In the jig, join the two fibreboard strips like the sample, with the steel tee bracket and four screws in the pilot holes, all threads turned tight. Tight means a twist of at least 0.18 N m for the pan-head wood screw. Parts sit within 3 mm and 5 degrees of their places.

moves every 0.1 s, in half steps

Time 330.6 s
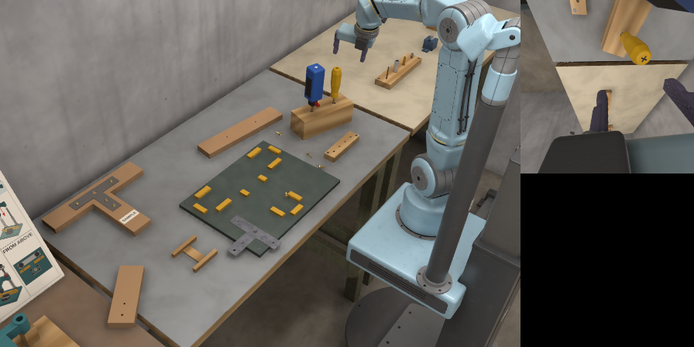C541 R577726626499598520409491540072e616657547

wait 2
R500498500
Re501512497
Re502522496
Re501526495
Re502526496
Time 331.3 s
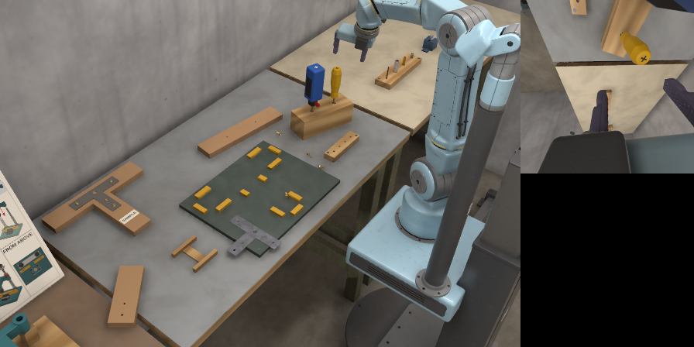C541 R576726626499598520409491540072e616661546

Re502532496
Re502536496
Re501540497
Re501540497
Re501540497
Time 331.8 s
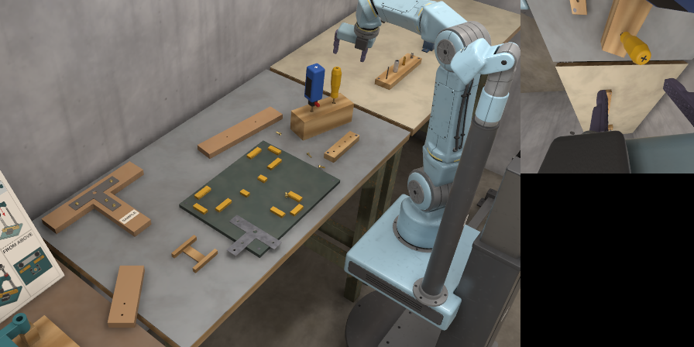C541 R577726626499598520409491540072e616671545

Re500542500
Re500542500
Re499542503
Re498542504
Re498542504
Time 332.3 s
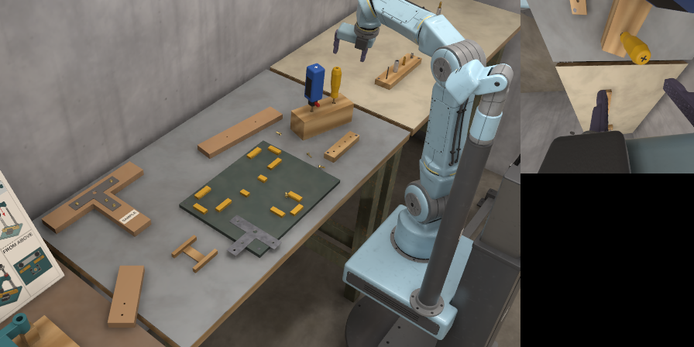C541 R577726625499598520409491540072e616682545

Re499538505
Re499532505
R498502501e498526504
Re498522504
hold
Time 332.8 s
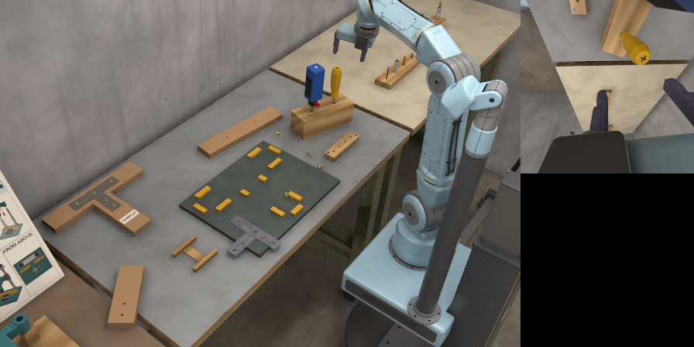C541 R577726626499598520409491540072e616690546

Re498510501
hold
hold
hold
hold
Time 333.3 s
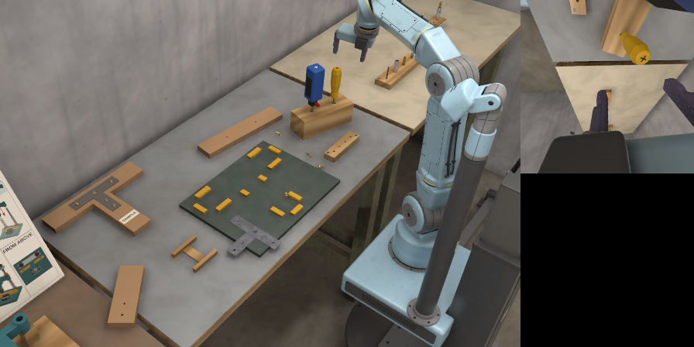C541 R576726626499598520409491540072e616691546

R495484491
R487466478500502500500
R468464445498510501500
R450476413497520499500
R440496392495528499500
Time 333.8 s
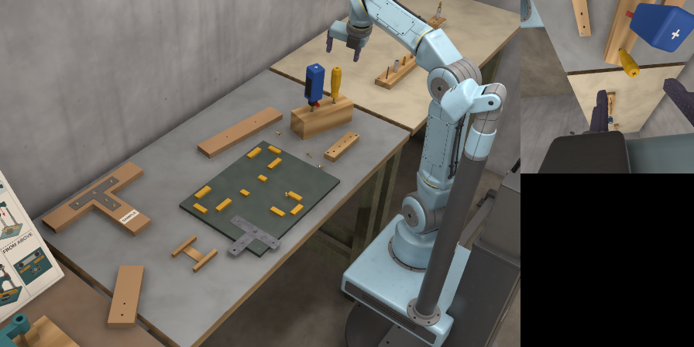C541 R568719612501598518413492549072e616691543

R438516388493536500460
R437530391494538501460
R438536393494538501460
R440544392492540502465
R440550396492540502500
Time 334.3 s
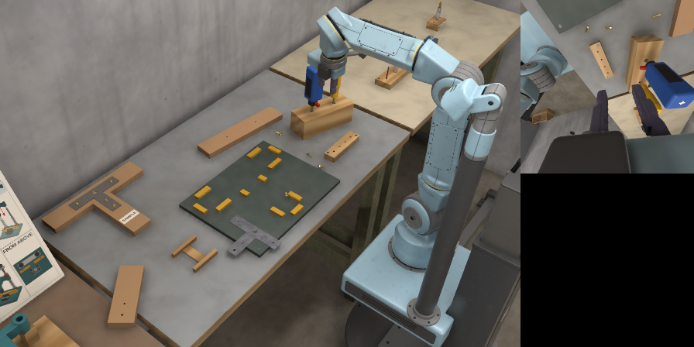C541 R552727585505599512434494575032e617691537

R444554399495538503500
R442558400495538503500
R445562400493540504500
R444568403493540504500
R449572407494540506500
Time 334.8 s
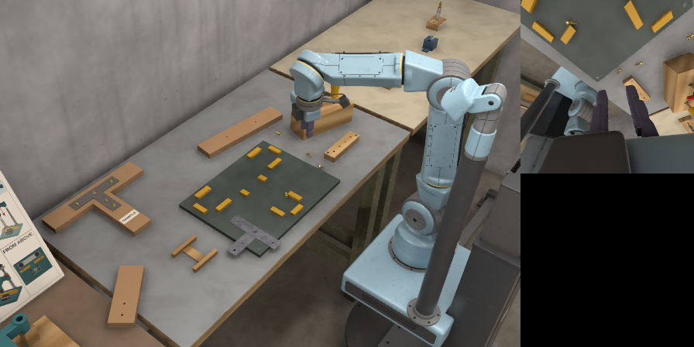C541 R534745556505600504468498595025e612691539

R448576410494540506500
R450584413496538505500
R455590422496534505500
R467588438499524505500
R475578457499514503500
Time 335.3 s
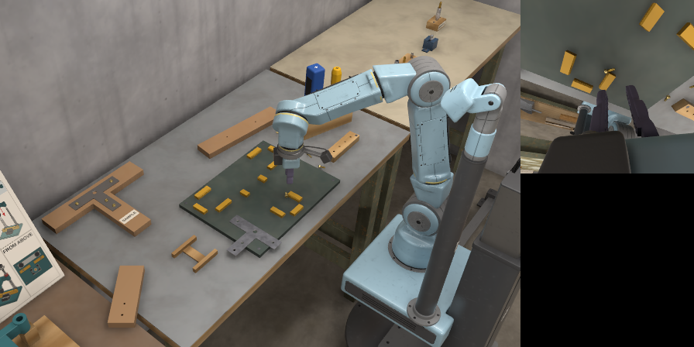C541 R522768536501600501496499600025e600693546

R483560475
R492538491
R499518498
R500508500
R500504500
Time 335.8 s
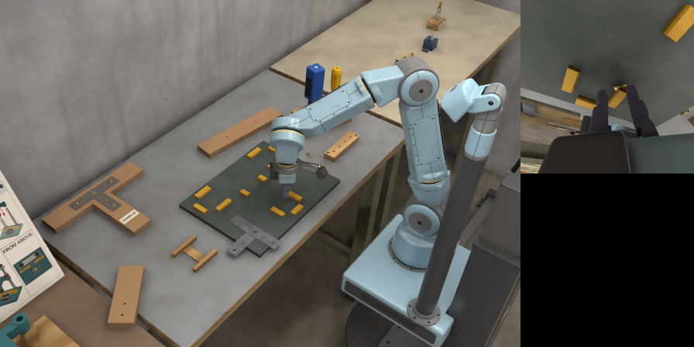C541 R520776534501600500497500600025e594695548

hold
hold
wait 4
R503504505501500502500
R505510509
R505514509499498503500
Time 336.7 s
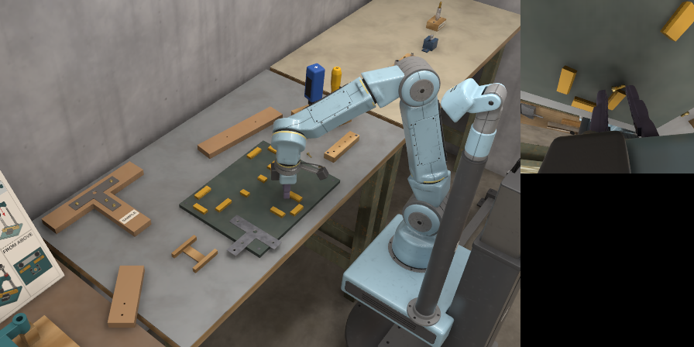C541 R521778535500600500497500600025e595695548

R503516510
R503512505
R501508502
R500506500
hold
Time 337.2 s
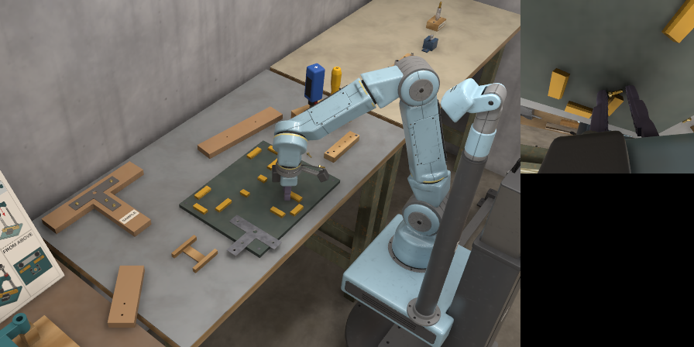C541 R521780536499600500496500600025e595695548

R498502501
R500500500500500500475
R500500500
hold
hold
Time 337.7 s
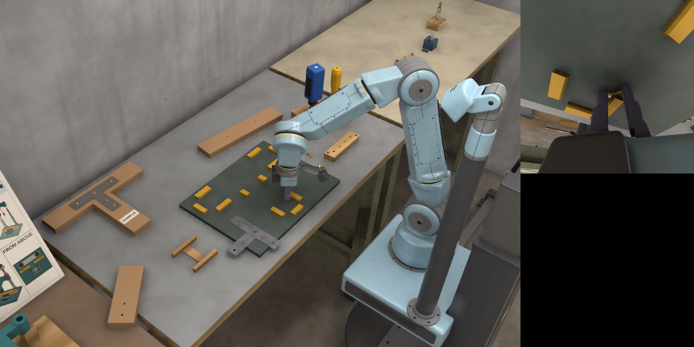C541 R521780536499600500496500600019e594695548

hold
hold
R501488502
R500474507500496500500
R498468533501484502500
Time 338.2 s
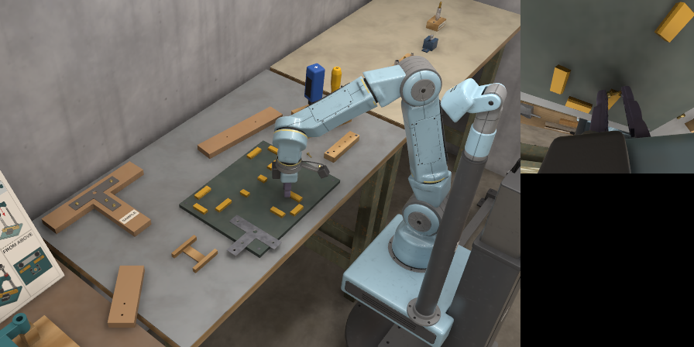C541 R521777538499600500493500600019e596695548

R499472563500472500500
R500492579500464500500
R497512583500462500500
R498524557500474500500
R500526528500486500500
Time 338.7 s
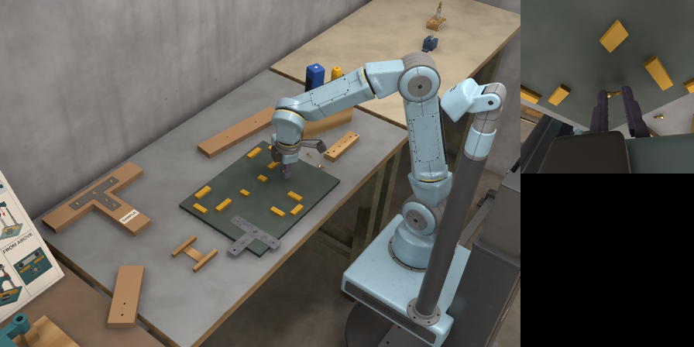C541 R522778555499600500466500594019e597695552

R501522509
R500516504
hold
hold
hold
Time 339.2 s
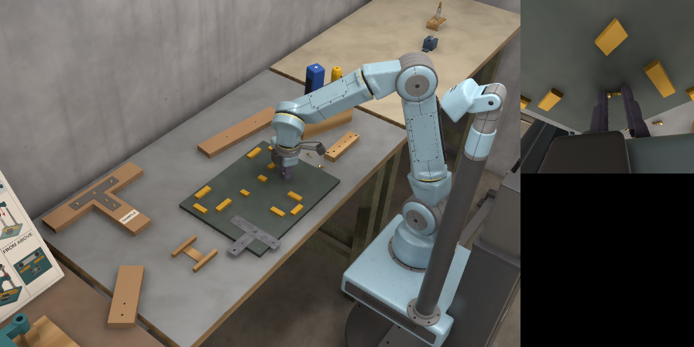C541 R522780556499600500465500594019e596695554

R499500498500500500510
R499500498500500500508
R500500500
hold
hold
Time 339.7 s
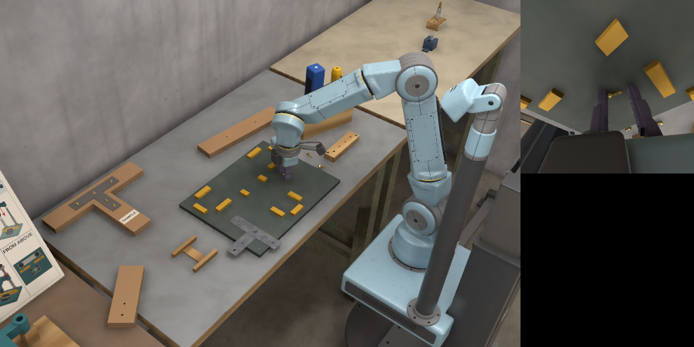C541 R521780556499600500465500594027e596695554

R502500499
R501500497
hold
hold
hold
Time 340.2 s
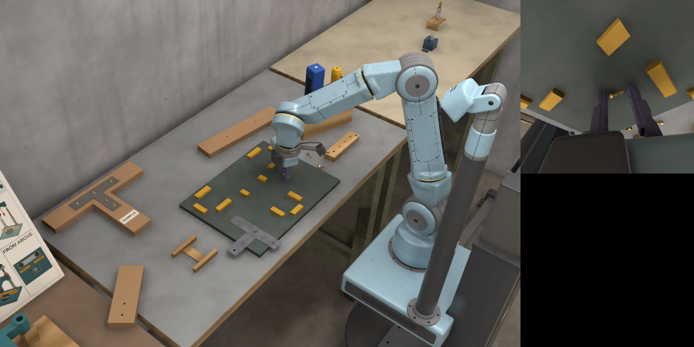C541 R522780556499600500465500594027e596695553

hold
hold
hold
R500488500503500501500
R502476499
R502464499
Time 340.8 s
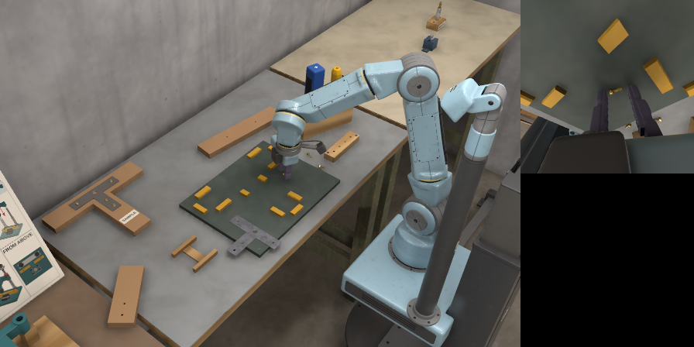C541 R522778556499600501465498594027e597695552

R500460500
R500466500
R500478500
R498488501
hold
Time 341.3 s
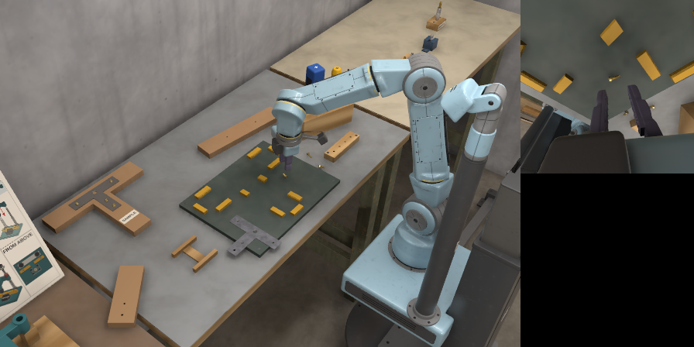C541 R522770556499600501465498594027e599694550

hold
hold
B500502500
B500509500
B500518500
B500528500
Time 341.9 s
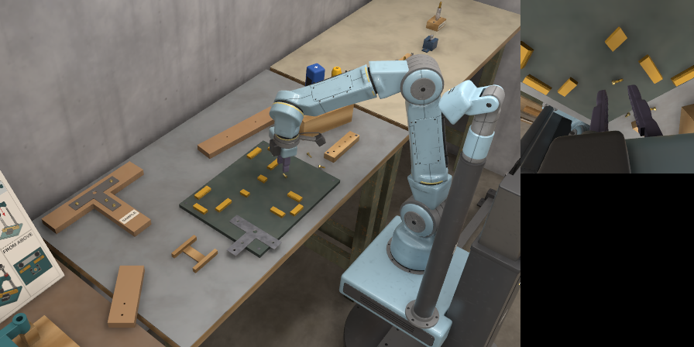C541 R519770553499600501465499594027e597694547

B500537500
B500546500
B499552500
B499557500
B500562500
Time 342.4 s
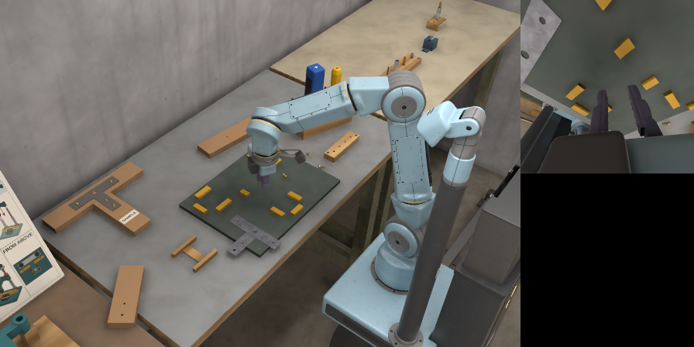C541 R506770536499600501465498594027e581694528

B500565501
B500566501
B500565500
R501500502 B500565500
B500564500
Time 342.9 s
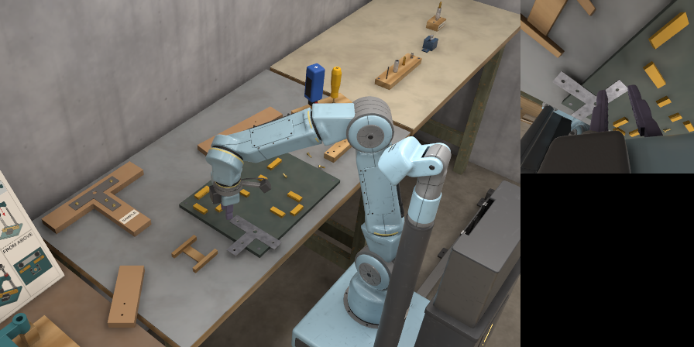C541 R481770505499600501465498594027e559694500

B499558500
B499553500
B500547500
B500539500
B500530500
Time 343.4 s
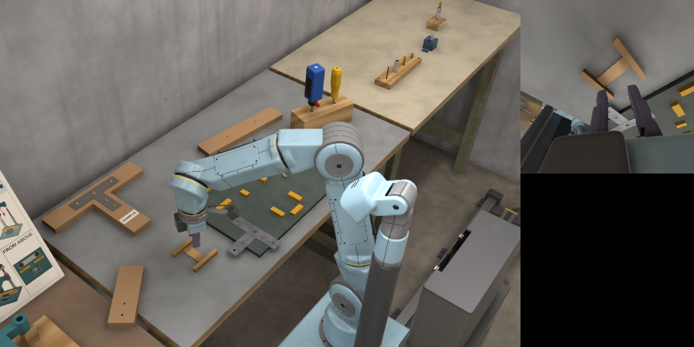C541 R464770484499600501465498593027e542694478

B500521500
B500511500
hold
hold
hold
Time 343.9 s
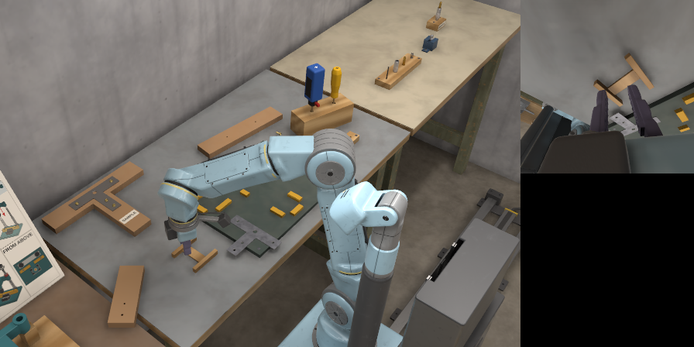C541 R460770479499600501465498593027e538694474

hold
hold
R497498515
R498496536499500498500
R509494571499498498500
